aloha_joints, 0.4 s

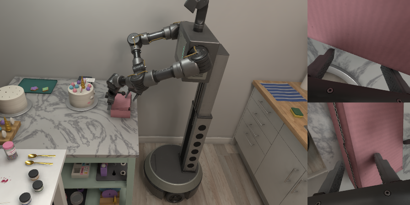R joints 74 6 -124 103 -60 -48 96, 445 -85 912, 41 1 -91, 91 1 41, 58. L joints 59 -6 -86 37 -49 -17 -60, 602 -45 878, 20 -27 -94, 5 96 -27, 90. Torso joints 937. Base. Camera 454 1387 1953, -11 -80 -59, -99 6 10
[1.031, -0.113, -1.503, 0.645, -0.848, -0.295, -1.053, 0.82, 1.284, 0.107, -2.170, 1.798, -1.051, -0.838, 1.671, 0.53, 0.937, 0.000, 0.000, 0.000]

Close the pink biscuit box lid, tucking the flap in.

[1.032, -0.116, -1.504, 0.637, -0.848, -0.292, -1.056, 0.82, 1.243, 0.109, -2.189, 1.743, -0.983, -0.849, 1.599, 0.53, 0.936, 0.000, 0.000, 0.000]
